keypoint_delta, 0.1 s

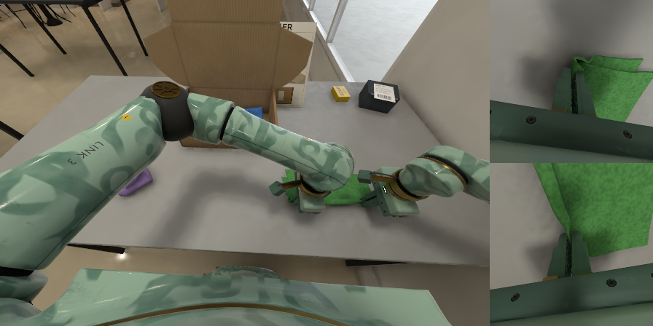R 354 460 171, 0 100 9, 5 -9 99, 4. L 155 457 175, 2 100 7, 6 -7 100, 4. Base. Head 3 56. Camera 476, 0 83 56, 100 0 0

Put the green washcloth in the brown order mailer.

R501503500500501505500501496 L500503501498501496499500505 B500500500
